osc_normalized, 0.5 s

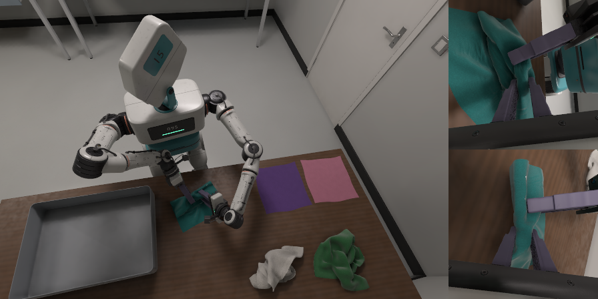R 398 -6 836, 61 27 -75, 77 3 64, 28. L 402 50 845, -73 -28 -62, -65 0 76, 23. Base. Camera 752 -38 1888, -46 23 -86, 35 93 6

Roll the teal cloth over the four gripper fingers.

[0.010, -0.001, 0.004, 0.026, -0.015, -0.024, 0.72, 0.031, 0.008, 0.074, 0.002, 0.022, -0.014, 0.17, 0.000, 0.000, 0.000]
